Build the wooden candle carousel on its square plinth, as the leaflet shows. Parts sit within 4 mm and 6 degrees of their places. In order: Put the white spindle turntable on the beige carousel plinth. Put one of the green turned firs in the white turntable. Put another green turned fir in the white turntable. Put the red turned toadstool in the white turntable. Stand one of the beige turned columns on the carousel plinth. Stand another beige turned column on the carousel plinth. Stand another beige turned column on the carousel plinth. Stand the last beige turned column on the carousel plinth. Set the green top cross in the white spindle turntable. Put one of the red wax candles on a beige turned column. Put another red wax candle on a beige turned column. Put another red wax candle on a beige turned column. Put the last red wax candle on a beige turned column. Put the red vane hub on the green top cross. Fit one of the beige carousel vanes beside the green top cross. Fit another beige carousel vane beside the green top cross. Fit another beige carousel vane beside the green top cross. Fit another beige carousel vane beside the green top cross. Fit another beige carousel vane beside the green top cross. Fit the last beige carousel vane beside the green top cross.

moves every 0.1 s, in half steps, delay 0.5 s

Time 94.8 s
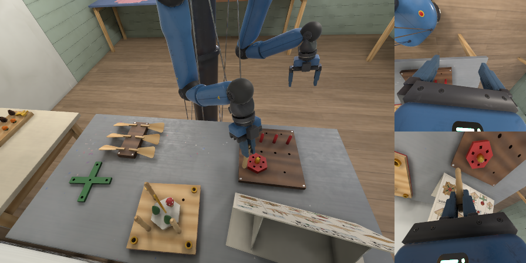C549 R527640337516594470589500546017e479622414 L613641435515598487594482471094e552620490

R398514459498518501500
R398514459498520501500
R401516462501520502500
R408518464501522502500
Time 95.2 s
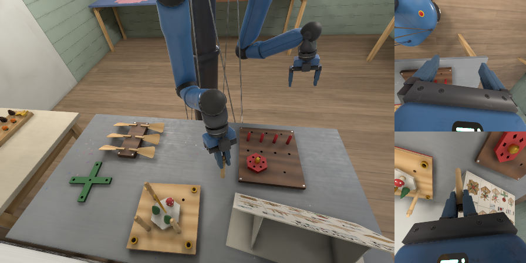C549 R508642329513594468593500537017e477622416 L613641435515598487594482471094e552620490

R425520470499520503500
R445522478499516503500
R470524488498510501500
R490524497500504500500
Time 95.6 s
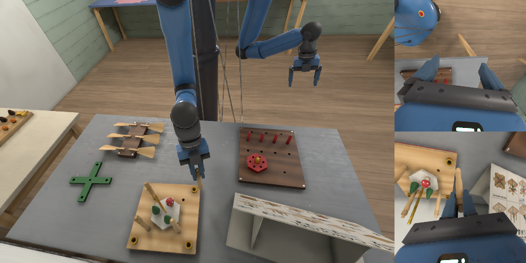C549 R483645319508594467598499522017e476622411 L613641435515598487594482471094e552620490

R498514501
R500504500
hold
hold
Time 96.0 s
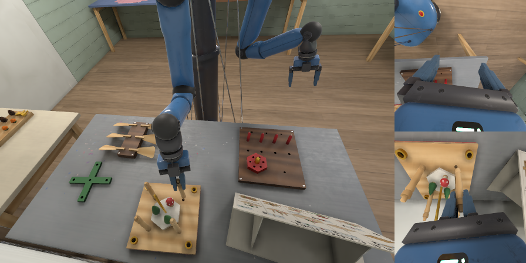C549 R471650314504594466599500511017e475622409 L613641435515598487594482471094e552620490

R500502500
R499504498
R499510498
R500516500
R501518502
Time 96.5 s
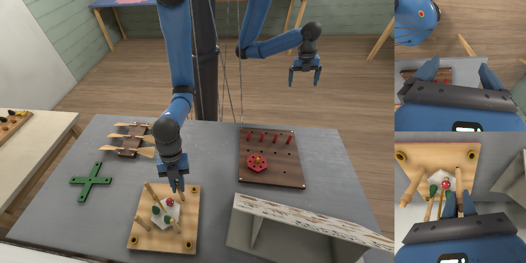C549 R470652314503594466599500510017e475622409 L613641435515598487594482471094e552620490

R500516500498500501500
R500510500
hold
hold
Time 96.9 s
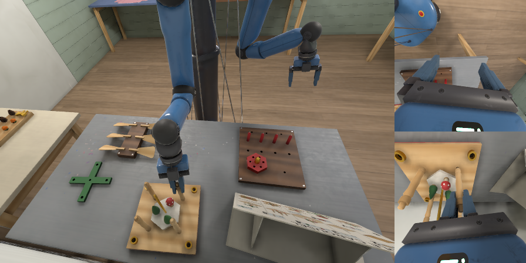C549 R470654314503594466599500510017e475622409 L613641435515598487594482471094e552620490

hold
R500502500502500499510
R500502500500500500508
R500502500500500500500
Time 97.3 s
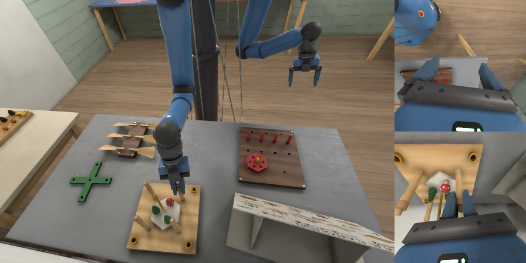C549 R470656314503594465599500510017e475622411 L613641435515598487594482471094e552620490

R500502500
hold
hold
hold
hold
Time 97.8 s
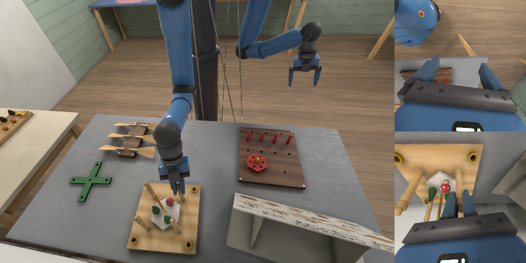C549 R470657314503594466599500510020e475622411 L613641435515598487594482471094e552620490

R500484500
R500468500
R500448500
R495438504
R465454521500502500500
R434480541500504500529
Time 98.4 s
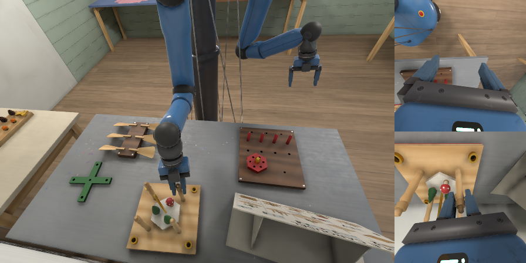C549 R470657314503594466599500510025e475622411 L613641435515598487594482471094e552620490

R416502554500506500500
R408514557500506500500
R406520556
R405524550501504502500
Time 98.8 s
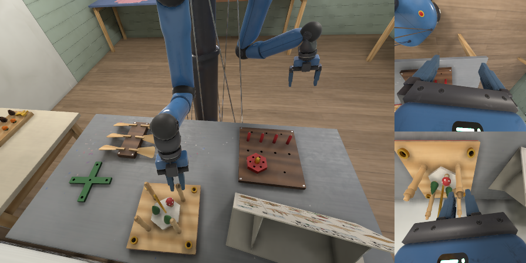C549 R470647314503594465599500510025e474621408 L613641435515598487594482471094e552620490

R403526544
R400528541503504501500
R397530533
R394530526500504500500
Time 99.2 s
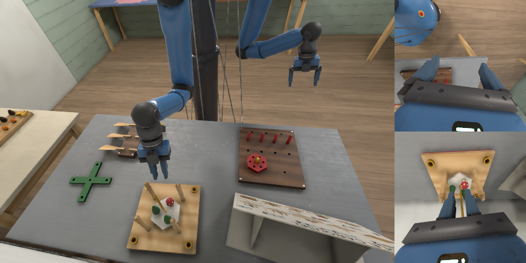C549 R453646324502594465600500506032e474622415 L613641435515598487594482471094e552620490

R394530518
R394532513501504502500
R393532505
R393532499501504502500
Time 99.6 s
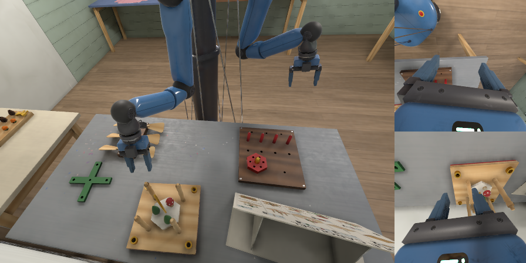C549 R432651334501594466600500504054e473622417 L613641435515598487594482471094e552620490

R393534492501506502500
R393534486
R393536482501504502500
R399536480501504502500
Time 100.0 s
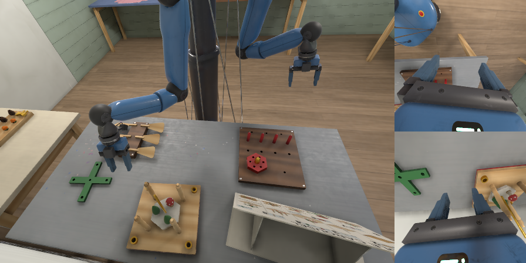C549 R406659339501594465600499501054e462621409 L613641435515598487594482471094e552620490

R412534481501504502500
R426530485501506502500
R448526487
R469522490
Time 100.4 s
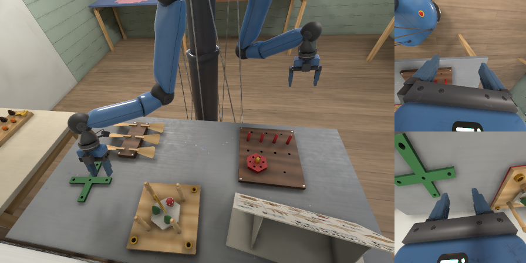C549 R385666337500594466600499499054e450617403 L613641435515598487594482471094e552620490

R487512494
hold
R500500500
hold
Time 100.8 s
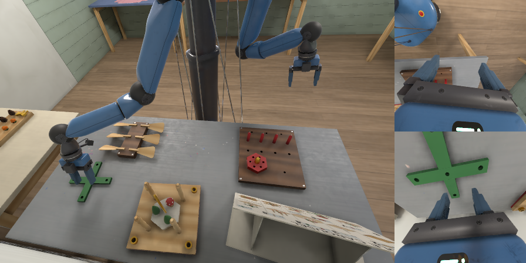C549 R366673333499594466600499496054e434608395 L613641435515598487594482471094e552620490

hold
R499508498
R499518498
R500528500
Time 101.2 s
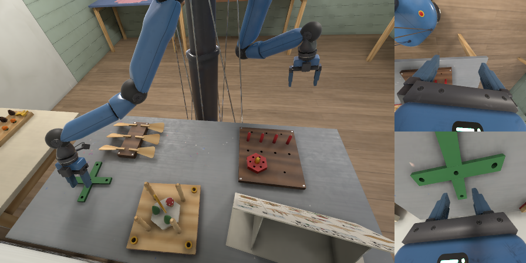C549 R362676332498594466600500495054e429605392 L613641435515598487594482471094e552620490

R500532500
R500528500
R500522500
hold
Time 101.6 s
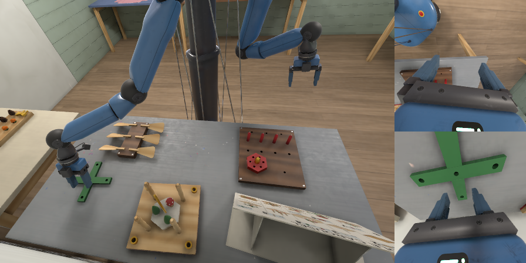C549 R362678332498594466600500495054e429605392 L613641435515598487594482471094e552620490

R500502500
hold
R502500499500500500460
R500500500500500500460
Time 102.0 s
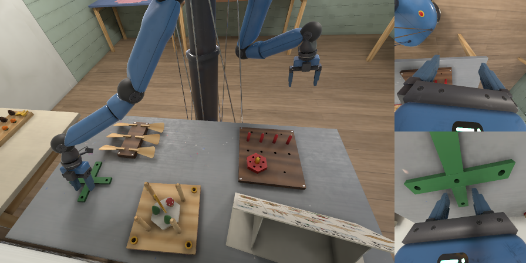C549 R362684332498594466600500495054e427603391 L613641435515598487594482471094e552620490

R500500500500500500460
hold
R500498500500500500460
R500498500500500500467
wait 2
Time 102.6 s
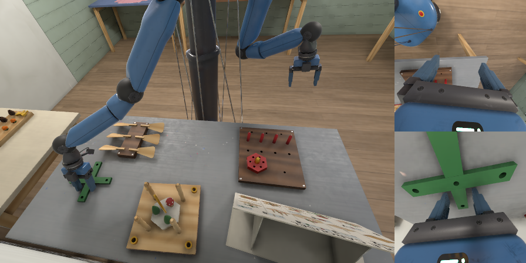C549 R362685332498594466600500495054e427602391 L613641435515598487594482471094e552620490

hold
hold
R500484500
R500466500
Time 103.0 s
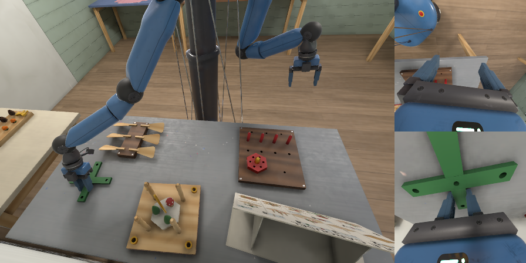C549 R362685332498594466600500495029e427602391 L613641435515598487594482471094e552620490

R501446502
R508432499500498500500
R536428487500488500500
R567434473500478500500
R588442466499476498500
R593448464499476498500
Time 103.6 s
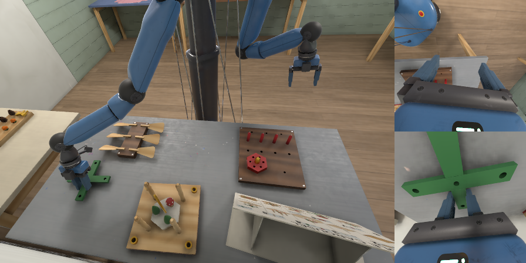C549 R362680332498594466600500495029e428604391 L613641435515598487594482471094e552620490

R595452463501478497500
R597454462501480497500
R596454460500482500500
R597456462500482500500
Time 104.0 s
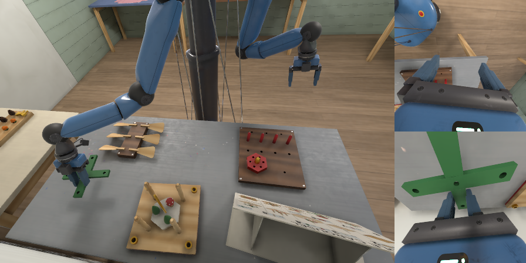C549 R371665328501594466600501505029e435608393 L613641435515598487594482471094e552620490

R597456462499482498500
R597458462499484498500
R599460462499484498500
R599460462499482498500
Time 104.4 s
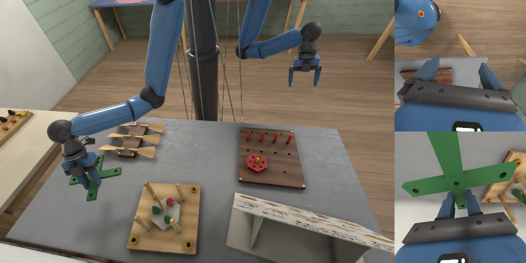C549 R392655320507594467598500521029e445613393 L613641435515598487594482471094e552620490

R598458460500482500500
R598460460500482500500
R599462462499482498500
R597464462501480497500
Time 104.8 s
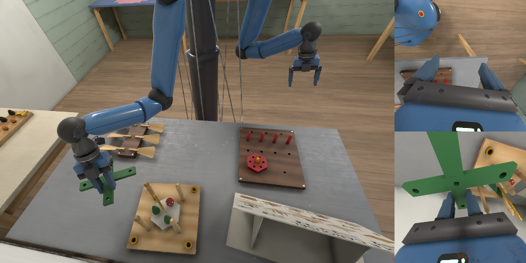C549 R413645313510594468595501532029e453615392 L613641435515598487594482471094e552620490

R595468463502478499500
R592472466500478500500
R577482472499478498500
R558494479499480498500
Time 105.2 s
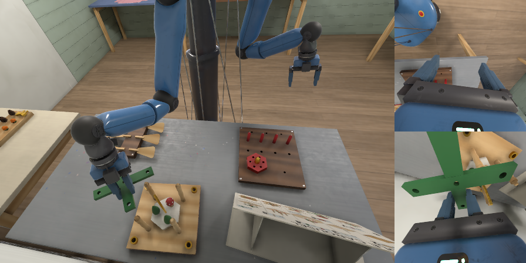C549 R435636304515594469590501545029e458615388 L613641435515598487594482471094e552620490

R530510489499488498500
R509518497
R500514500500500500500
hold
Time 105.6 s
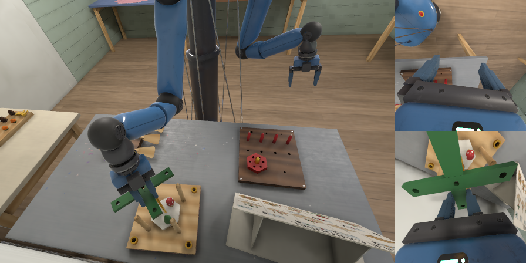C549 R458630296520594473580500560029e464612380 L613641435515598487594482471094e552620490

hold
hold
R501500502
R501504502
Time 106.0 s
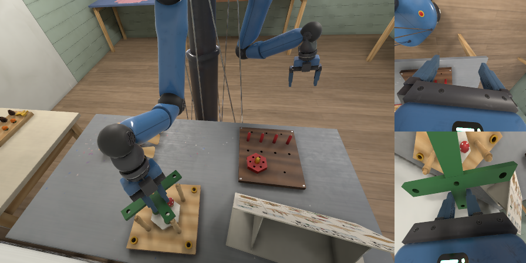C549 R462632295522594474577500564029e465612380 L613641435515598487594482471094e552620490

R500510500
R500512500
R500508500
hold
hold
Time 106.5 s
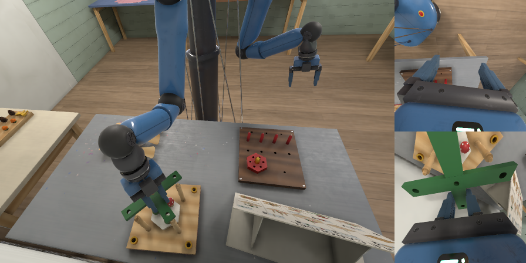C549 R462633295522594474577500564029e466612380 L613641435515598487594482471094e552620490

hold
R501512502
R501526502
R500534500
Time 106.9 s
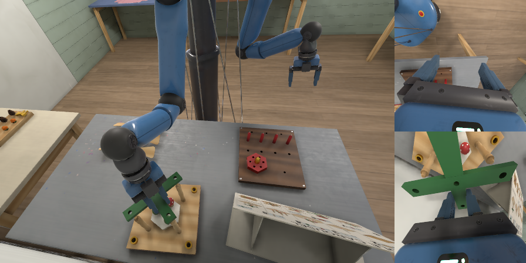C549 R462635295522594474577500564029e466613381 L613641435515598487594482471094e552620490

R500536500
R499530503
R498520501
R500510500
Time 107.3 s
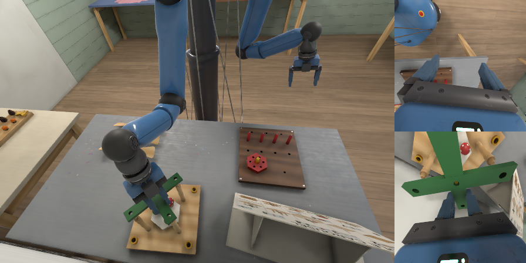C549 R462638295522594474577500564029e466613382 L613641435515598487594482471094e552620490

hold
hold
hold
R500502500
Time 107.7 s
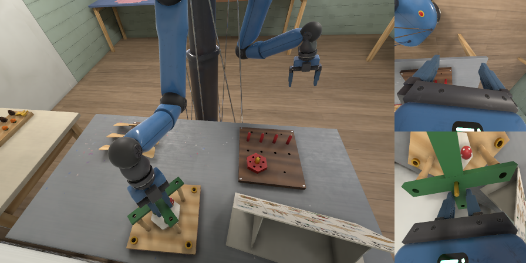C549 R462644295522594474577500564029e467614384 L613641435515598487594482471094e552620490

R500506500
R500508500
R500508500
hold
hold
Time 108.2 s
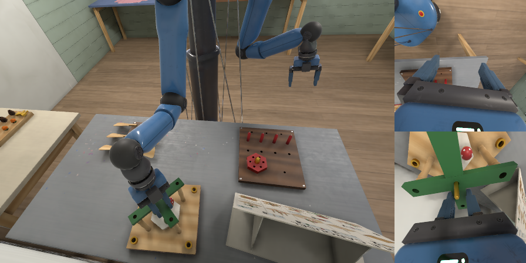C549 R462645295522594474577500564029e467614384 L613641435515598487594482471094e552620490

hold
R500500500500498500510
R500500500500498500508
hold
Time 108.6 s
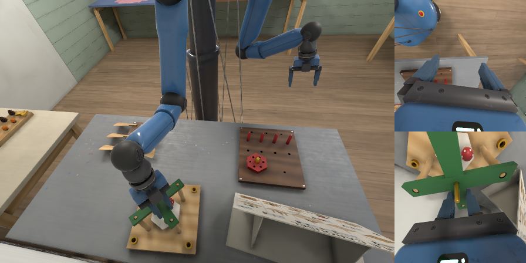C549 R462647295522594474577500564029e467615384 L613641435515598487594482471094e552620490

hold
hold
hold
hold
hold
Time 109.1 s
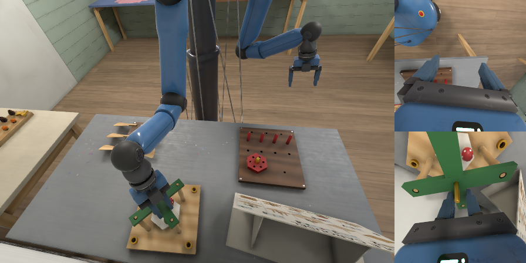C549 R462647295522594474576500565029e467614384 L613641435515598487594482471094e552620490

R501488502
R501474504
R514462514497498499500
R530458529497494499500
R550468550497490499500
R565480566497486497494
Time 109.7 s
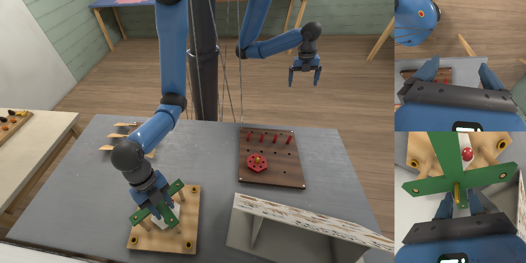C549 R462647295522594474576500565037e467614384 L613641435515598487594482471094e552620490

R572492574498486494500
R574500575498488494500
R574506575499490496500
R574510575499490496500
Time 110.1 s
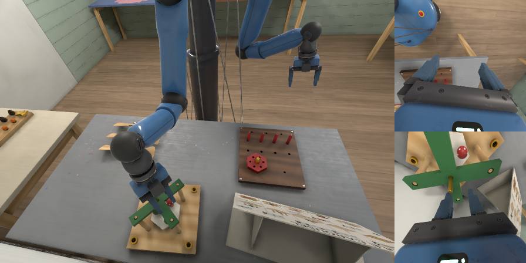C549 R465640298523594473575501566037e468615386 L613641435515598487594482471094e552620490

R574512573499490496500
R572514574499492496500
R573516576499492496500
R572518574499492496500
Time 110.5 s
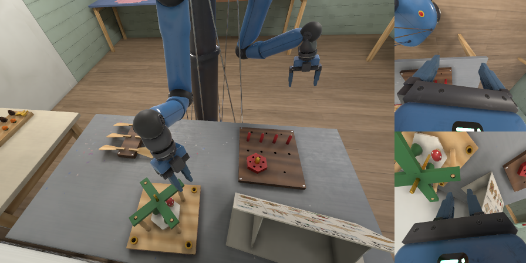C549 R480637314528592473568500573031e473620399 L613641435515598487594482471094e552620490

R572520574499492496500
R572520574499492496500
R572522574499490496500
R571526572499490496500
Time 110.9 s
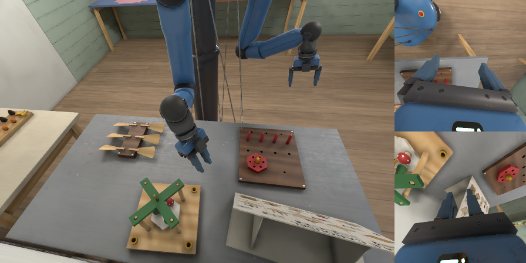C549 R496640330531591474563500577031e475622417 L613641435515598487594482471094e552620490

R571528572499492496500
R571528572499492496500
R571532572498490494500
R570536570498490494500
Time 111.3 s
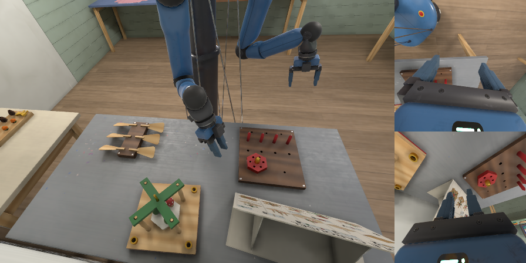C549 R513644349535590475558500581031e470621436 L613641435515598487594482471094e552620490

R568538569498488494500
R565542566499488496500
R556544554499490496500
R543542542500490494500
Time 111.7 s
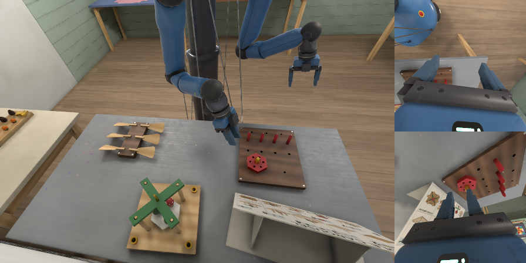C549 R527650363538589476553501585031e462619441 L613641435515598487594482471094e552620490

R527538526500492496500
R514530514
R507516506
R503504501
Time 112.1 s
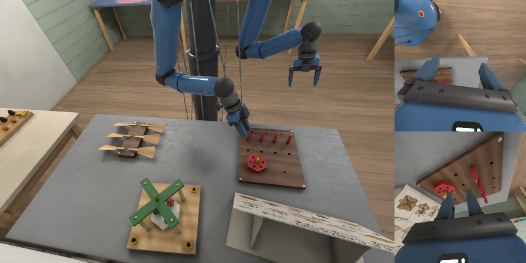C549 R542659380542588477545501589031e451618435 L613641435515598487594482471094e552620490

hold
hold
R500508500
R498518501
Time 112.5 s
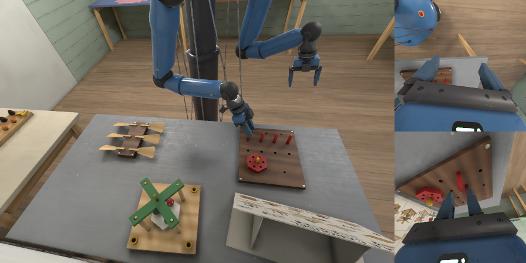C549 R547666385545587479542500591031e450618434 L613641435515598487594482471094e552620490

R497528503499498498500
R499532503
R498528501
R500520500
R500512500
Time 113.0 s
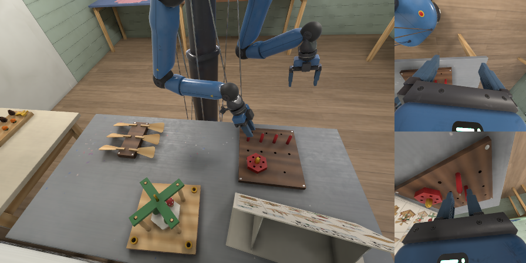C549 R548667385545587479542500591031e450618433 L613641435515598487594482471094e552620490

R500504500
hold
R498500501500500500469
hold
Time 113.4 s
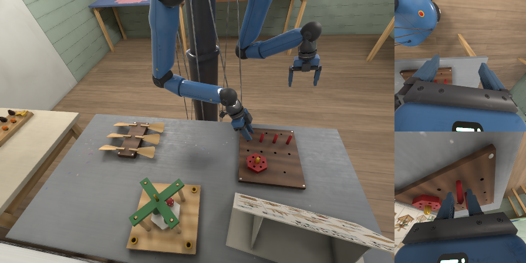C549 R547674385546586479541500591031e449617434 L613641435515598487594482471094e552620490

hold
hold
hold
hold
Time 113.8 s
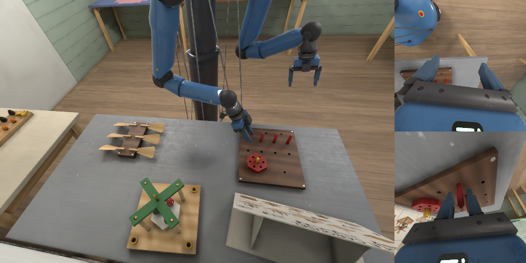C549 R547675385546586479541500591031e449617434 L613641435515598487594482471094e552620490

hold
hold
R500490500
R500476500
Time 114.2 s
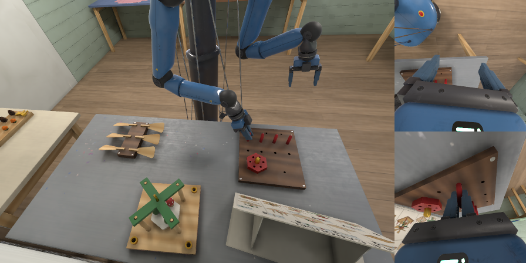C549 R547675385546586479541500591013e449617434 L613641435515598487594482471094e552620490

R500464500
R499458498
R489454483500502500500
R478452463500504500500
R463456439500506500500
R450460422498506501500
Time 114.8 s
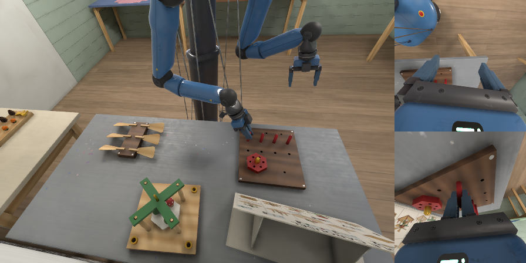C549 R547673385546586479541500591013e449617434 L613642435515598487594482471094e552620490

R445464414498506501500
R444468412499506503500
R442470411501506502500
R440470411500506500500
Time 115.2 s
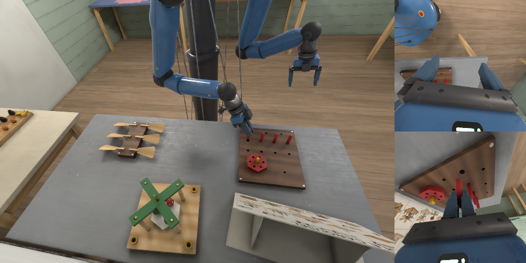C549 R545663381546586479542500591013e450617436 L613641435515598487594482471094e552620490

R437470415498506501500
R435470415499504503500
R434472418501504502500
R430472419501506502500
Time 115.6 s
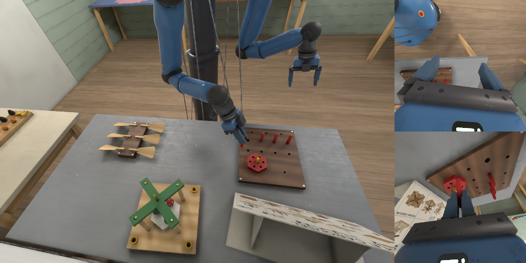C549 R532654361545586477546500589013e464620439 L613641435515598487594482471094e552620490

R428474420
R427474422500504500500
R424472426500506500500
R421472429
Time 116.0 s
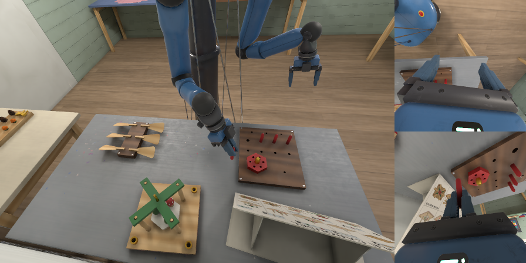C549 R520648344544586475549500587013e472622432 L613641435515598487594482471094e552620490

R418474434499504503500
R417474437499504503500
R415474437501504502500
R412476441500504500500
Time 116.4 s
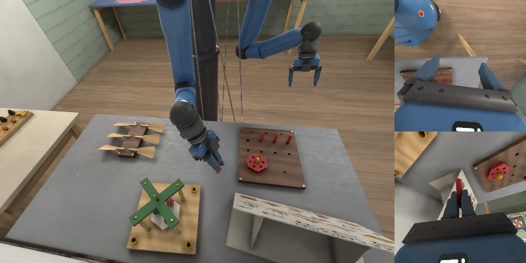C549 R502641325544586474552499585013e475622411 L613641435515598487594482471094e552620490

R409476444500506500500
R408476446499506503500
R407476449499504503500
R407478451500506500500
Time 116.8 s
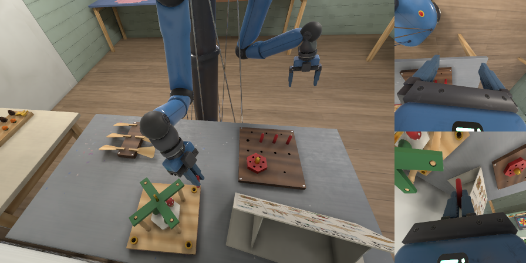C549 R487636312542586473554500584013e472620399 L613641435515598487594482471094e552620490

R406480452500506500500
R404482452499506503500
R402484453499508503500
R405494456500508500500
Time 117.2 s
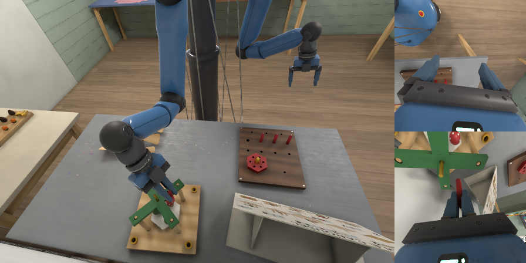C549 R467631299541586471557500582013e464614384 L613641435515598487594482471094e552620490

R431526468500506500500
R459564481
R482592492499502503500
R497604499
